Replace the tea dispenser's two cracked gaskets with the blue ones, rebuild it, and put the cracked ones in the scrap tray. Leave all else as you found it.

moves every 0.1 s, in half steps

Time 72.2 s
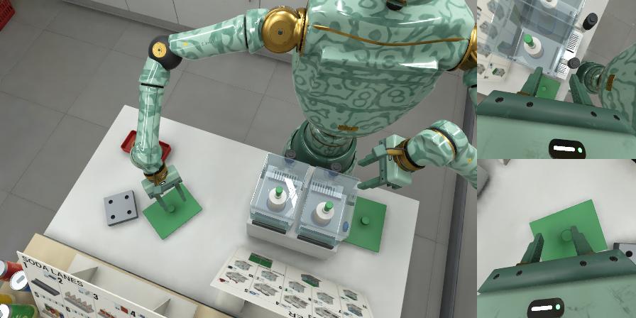C565 R441763334525588459414500448054e447674413 L574701330456590507517501599054e658693327

L574566472501490501500e576560557
L562578475501490501500e560564567
L552586476500490500500e548566574
L541592482499490501500e532566578
L533598485500490503500e521566581
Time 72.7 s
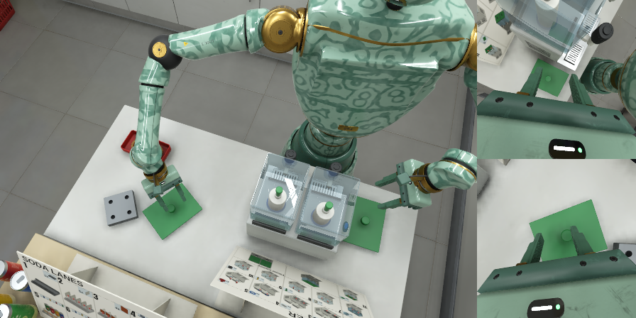C565 R441763334524588459414500449054e447674413 L590722323453588503508500600054e674710345

L524602487500490503500e509562583
L518602490499490501500e500556582
L513602493499490501500e492550578
L509602494500490503500e488544573
L506596497500490503500e485534565
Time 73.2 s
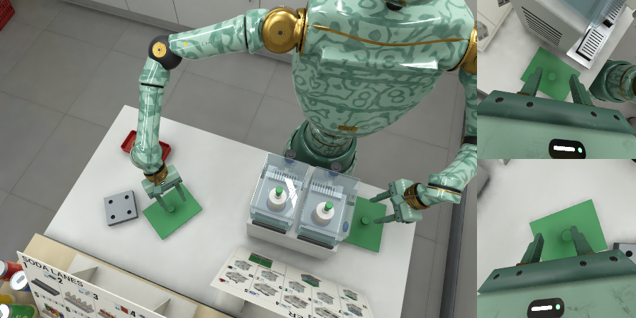C565 R441763334525588459414500448054e447674413 L595749320451587500499500600054e673724366

L503584500499492501500e483526554
L503558500497494500500
L500534500500496500500
L499516501
hold
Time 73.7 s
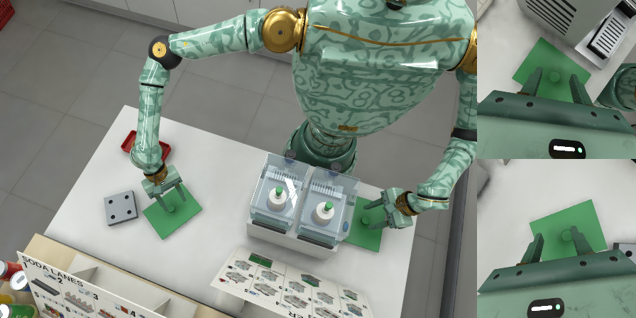C565 R441763334524588459414500449054e447674413 L595763320450587498494499600054e671728374

hold
L500498500
R497500500 L500502500
R483502494501500499500 L500516500
R470508490 L500530500
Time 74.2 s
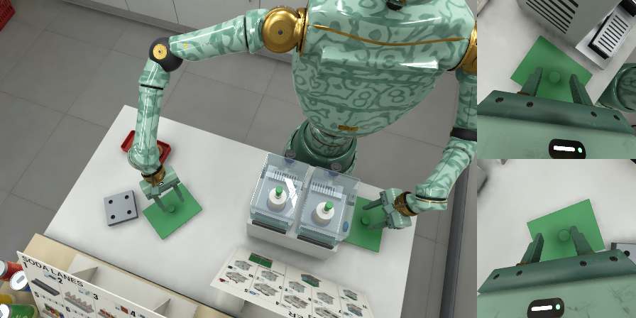C565 R438764333525588459414500448054e447675412 L595765320450587497494499600054e670729375

R476528493 L500538500497500500500
R489548497 L501540501
R497546500 L501532501
R500534500 L500522500
R500518503 L501512501
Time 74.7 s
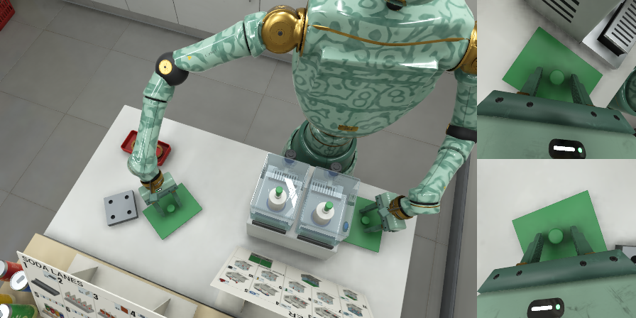C565 R436774333526588459414501448054e450683407 L595774320450587497494501600054e669730378

hold
R500500500
R500500500501498501460 L500500500500500500460
R500500500500498500460 L500500500500500500460
R500498500500500500460 L500498500500500500460
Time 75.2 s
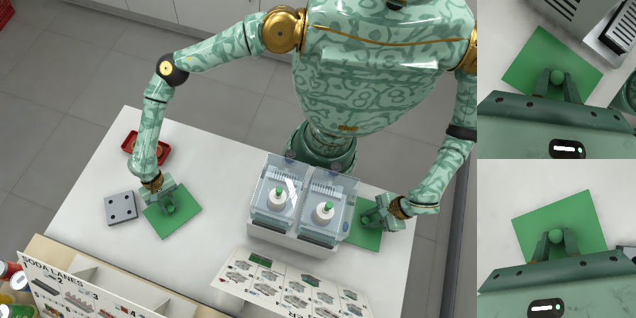C565 R436774333525588459415500448026e450684406 L595774320450587497494501600027e669730378

R501498501500500500490 L500498500500500500490
R500494500500500500490 L500494500500500500490
R500470500500500500490 L500472500500500500490e501500496
R501442501500498500500 L501444501e507494487
R511416506500492500500 L506418497e516486473
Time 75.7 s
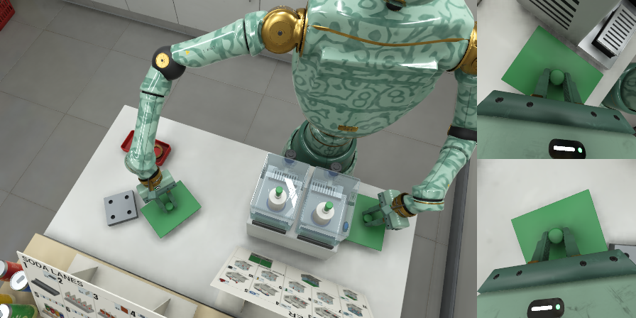C565 R436766333526588460415500447026e449679409 L595766320450587496494501600027e670730377

R521402507499488499500 L509404492
R530396507499488499500 L511398489
R535398504499486499500 L511398486
R542400506501486499500 L509398486e520462438
R547402505501486499500 L506398486e516458436
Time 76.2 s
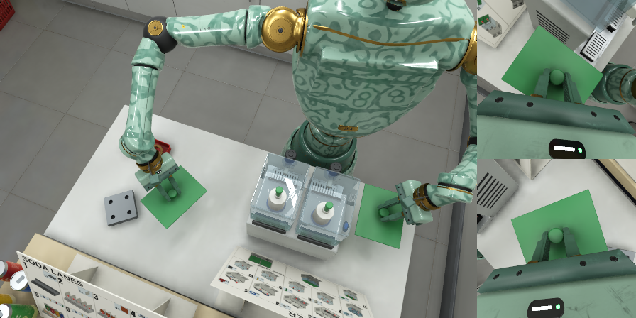C565 R445739335530588463422500437026e446664418 L598739317450587496494501600027e676721363

R549406505499486499500 L503398486500498500500e513450431
R554408503499486499500 L499398484e510442428
R561410502501486499500 L492396486e503438426
R566414499501486499500 L485396487e495434426
R571420498500486497500 L475402489e486432429
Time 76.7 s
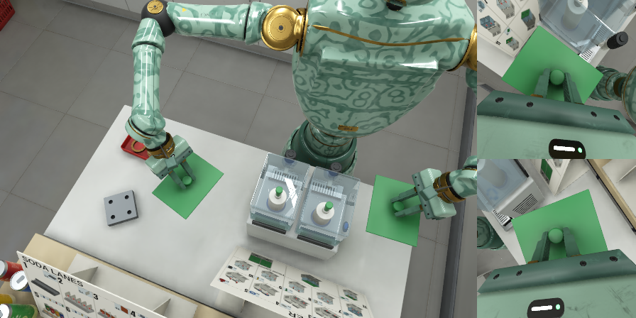C565 R461715335534588467430500428026e446656424 L595712313451587496493501600027e677706343

R576422498500486497500 L465404490e472432432
R581428496500486497500 L449412494
R586436493499486499500 L435424500500498503500
R592442491499484499500 L421440502
R593448489501484499500 L412456508e418466460
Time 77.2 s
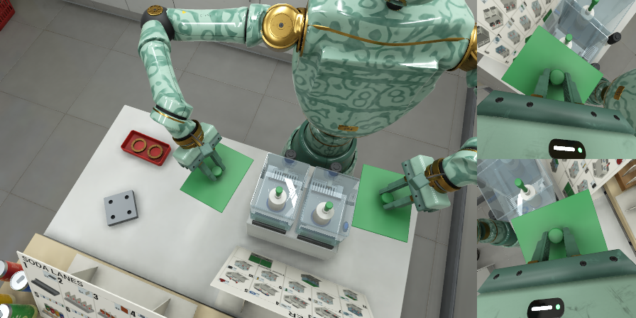C565 R484698334538588472440500420026e446657420 L578692312450587496492500600027e665688327

R598458488501486499500 L405478512e410484474
R600468485499486499500 L402496515e410496485
R603478485499486499500e509526421 L409512516e418508497
R603488485500488497500 L425522515e432520505
R596498484500488497500 L452522511
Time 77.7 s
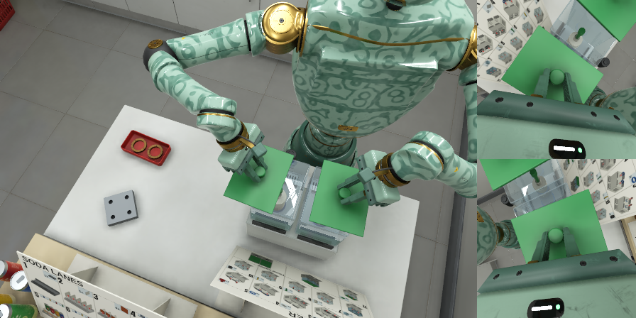C565 R508692330541588476449501414026e447666400 L557693316451587496492500600027e642687323

R584510485499488499500 L479518507
R557514492500492500500 L493510504
R528512497500496500500
R508506500
R501502501
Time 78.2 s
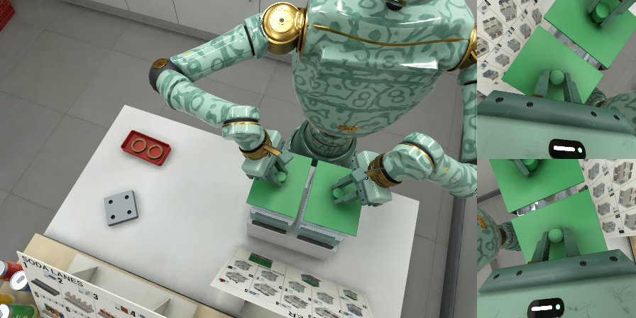C565 R521695327543588479455501411026e451670389 L553695317450586496492501600027e640690324

hold
hold
R501514501497498506500 L500514500494500494500
R503530503494498511500 L499530499489500489500
R503528503496498510500 L500528500489498491500
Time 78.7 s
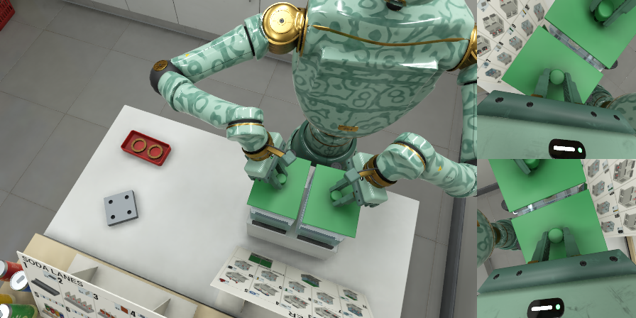C565 R521700327539589477456496410026e451671388 L553699316454589491492506600027e639690324

R503518503497500508500 L500518503493498496500
R510510507 L499510510
R515506510500500500500 L494504517
R511506506503500494500 L496506513504502504500
R503508503504500490500 L499510504508502506500e501526513
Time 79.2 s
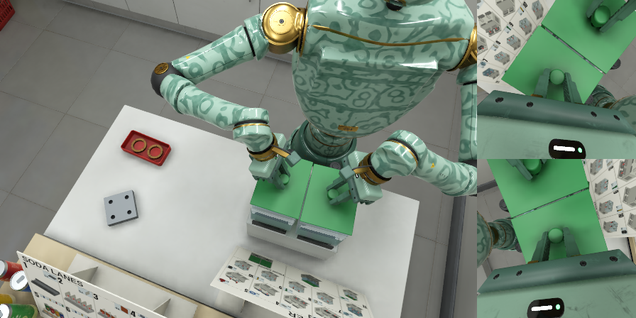C565 R523703328539590478456497410026e452673388 L552702318454588491492506600027e639692325

R499510501503500489500 L501512499510500507500
R497508500501500490500 L501510499507500504500
R496506499 L503506497503500503500
R496504499501500499524 L503504494500500500524
hold
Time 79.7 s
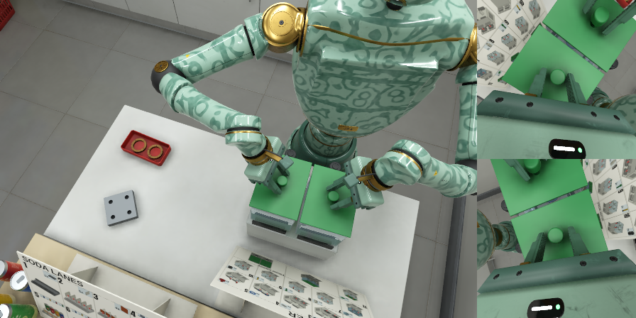C565 R522704328544588479456501410050e451674391 L553704317451587496492501600050e640696327

hold
R500500500
R500496500 L500496500
R500472500 L500474500
R500446503 L503446503
R491426514 L517426506
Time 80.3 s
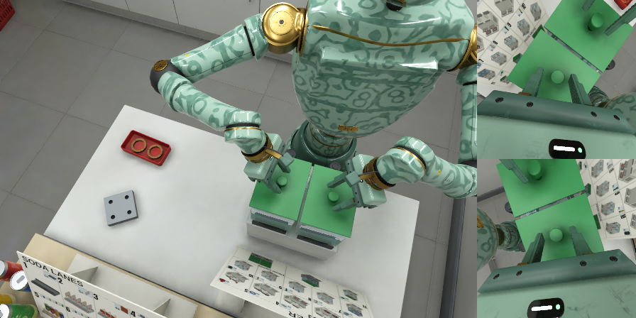C565 R522699328543588479456501410050e451672390 L553699317451587495492501600051e640691325

R481420530 L534418512e524436473
R473432547 L549432519e540448480
R467454555 L559454523e551464489
R473474544 L548474517500500500500
R484488524 L528486511
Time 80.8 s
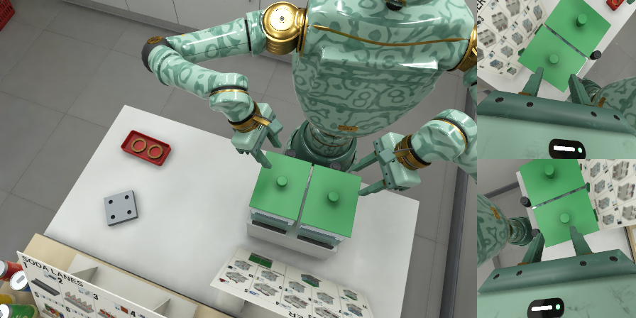C565 R515684339543587479456500410050e447663400 L565684321451587495492501600051e650679320

R493496510 L513496504
hold
hold
hold
hold
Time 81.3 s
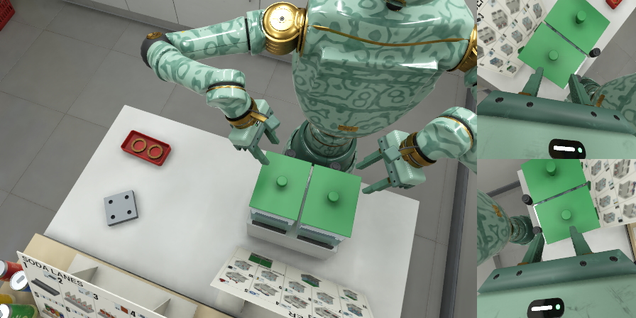C565 R515683340544588479456501410050e447662402 L566683322451587495492501600051e651679320

hold
hold
hold
hold
hold
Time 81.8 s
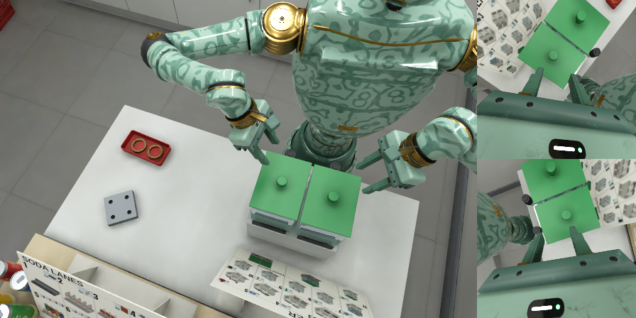C565 R515683340544588479456501410050e447662402 L566683322451587495492501600051e651679320

done
